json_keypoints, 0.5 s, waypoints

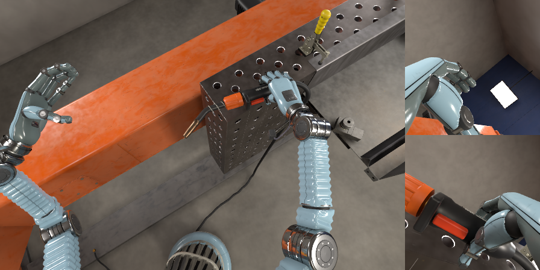R 780 -149 57, 18 17 -97, 86 45 24, 37, tips 17 62 128, 24 116 128, 6 114 127, -11 119 123, -28 125 107. L 530 337 314, 33 -94 5, -94 -33 -12, 108, tips 16 -23 126, 25 -155 127, 7 -155 127, -11 -156 122, -28 -156 103. Camera 337 -86 790, 32 15 -94, 24 -97 -7
{"right": {"points": [758.3, -169.1, 173.1, 755.1, -161.7, 50.0, 804.1, -136.1, 63.5], "thumb": [16.8, 61.7, 128.2], "index": [24.3, 116.2, 127.6], "middle": [6.3, 114.0, 127.0], "ring": [-11.1, 119.3, 122.6], "little": [-27.6, 125.4, 106.7]}, "left": {"points": [491.1, 450.8, 308.1, 470.2, 316.4, 306.1, 590.1, 358.5, 321.4], "thumb": [16.1, -22.9, 126.4], "index": [24.9, -155.2, 127.3], "middle": [6.5, -155.1, 127.3], "ring": [-11.4, -155.8, 122.4], "little": [-28.0, -155.7, 103.1]}}

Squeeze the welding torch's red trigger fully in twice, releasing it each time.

{"right": {"points": [722.8, -171.7, 206.7, 686.4, -160.7, 91.0, 723.8, -142.0, 88.6], "thumb": [17.2, 76.5, 125.8], "index": [23.4, 102.3, 124.8], "middle": [6.2, 110.0, 125.8], "ring": [-10.9, 115.5, 122.2], "little": [-27.0, 123.6, 107.1]}, "left": {"points": [513.5, 429.6, 275.6, 458.6, 305.4, 283.0, 582.3, 318.4, 313.2]}}
